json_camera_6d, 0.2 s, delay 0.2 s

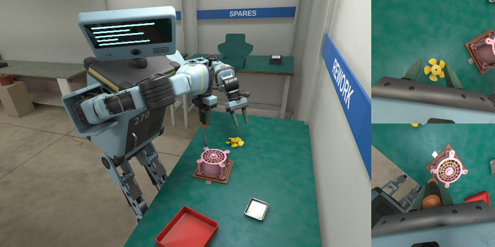R 86 -15 1086, 5 89 45, 63 33 -71, 30. L 291 -4 1261, 27 96 4, -89 27 -37, 55. Base. Camera 751, -6 -87 -49
{"right": {"position": [0.086, -0.015, 1.086], "rotation": [0.778, -0.317, 0.542, 0.626, 0.329, -0.707], "gripper": 0.030}, "left": {"position": [0.291, -0.004, 1.261], "rotation": [0.365, -0.066, -0.929, -0.890, 0.269, -0.369], "gripper": 0.055}, "base": [0.000, 0.000, 0.000]}

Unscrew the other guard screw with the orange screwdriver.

{"right": {"position": [0.086, -0.016, 1.086], "rotation": [0.964, 0.093, -0.248, -0.262, 0.466, -0.845], "gripper": 0.000}, "left": {"position": [0.291, -0.004, 1.261], "rotation": [0.365, -0.066, -0.929, -0.890, 0.269, -0.368], "gripper": 0.055}, "base": [0.000, 0.000, 0.000]}
